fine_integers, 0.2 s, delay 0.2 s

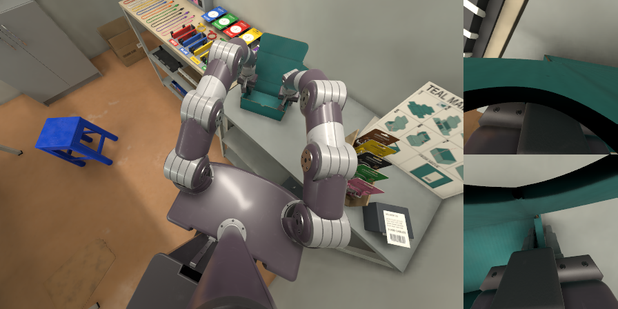R 635 -33 31, 36 -15 -92, 2 -99 16, 22. L 623 200 29, 18 0 -98, 0 -100 0, 32. Base. Camera -6 23 710, 33 14 -93, 39 -92 0
63451,-3344,3084,29321,735,5424,2170,62265,19997,2934,31284,62,2820,3242,0,0,0

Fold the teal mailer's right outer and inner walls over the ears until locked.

63321,-3498,1392,29206,706,5257,1819,62284,19968,2927,31289,34,2800,3242,-2,-11,-6
